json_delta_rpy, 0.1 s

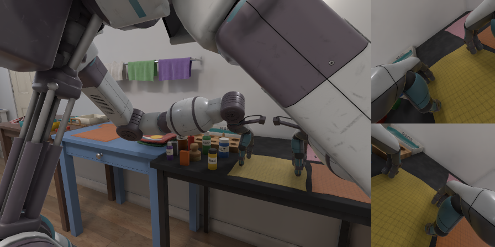R 594 -342 809, 0 0 -100, 99 11 0, 64, tips 21 16 153, 30 100 155, 6 100 155. L 573 -151 809, 0 0 -100, -100 -8 0, 64, tips 21 -16 153, 30 -100 155, 6 -100 155. Base. Camera -199 -388 1120, 81 55 -21, 56 -83 -1

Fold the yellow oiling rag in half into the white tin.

{"right": {"position": {"x": 0.1, "y": 0.1, "z": -0.8}}, "left": {"position": {"x": -0.1, "y": 0.1, "z": -0.6}, "rotation": {"roll": -0.2, "pitch": 0.1, "yaw": 0.3}}}
